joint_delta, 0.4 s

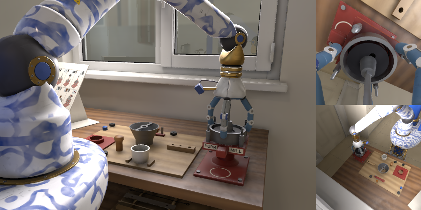R joints 7 46 -35 89 30 56 -53, 504 -268 115, -1 0 -100, 100 1 -1, 106, tips 0 -61 147, 53 30 147, -53 29 147. Torso joints 530. Camera -244 -387 352, 89 41 -23, 42 -91 0

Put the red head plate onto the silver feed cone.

R499497499499498503501506t500497500i502502499m498503499
